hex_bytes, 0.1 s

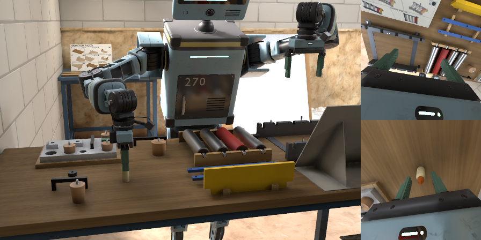R -176 450 1087, 0 100 1, 21 1 -98, 50. L 437 178 1271, 1 100 1, -98 1 -20, 110. Base. Camera 1363, 0 27 96, 100 -1 0

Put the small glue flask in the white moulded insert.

8017F88488008008008B7800800800800800800000800800800
